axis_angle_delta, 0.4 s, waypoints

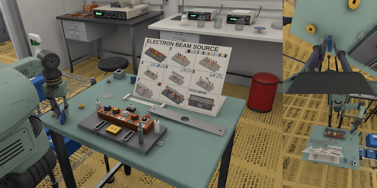R 557 289 44, 0 0 -100, 54 -84 0, 27. Base. Camera 40 -482 595, 72 49 -49, 54 -84 -5

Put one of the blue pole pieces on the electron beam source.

position: 0.0 0.0 -1.2; rotation: 0.42 -0.59 -0.69 0.1
base: 0.0 0.0 0.0
